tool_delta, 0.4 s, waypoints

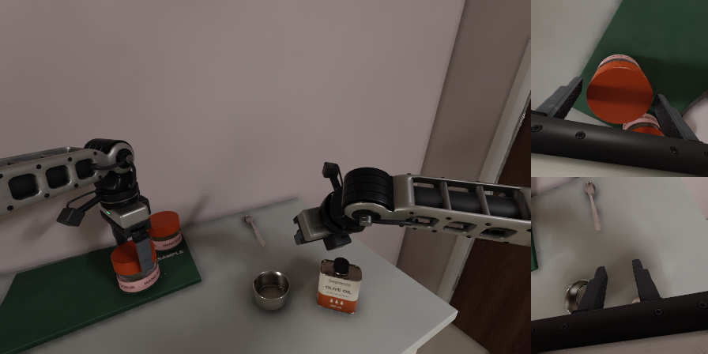R 91 310 423, -22 77 60, 94 0 35, 36. L -274 340 409, 0 100 0, -78 0 63, 98. Base. Camera 426, 0 38 92, 100 0 0

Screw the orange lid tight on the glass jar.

R500499501 L500500499500499501471 B500500500
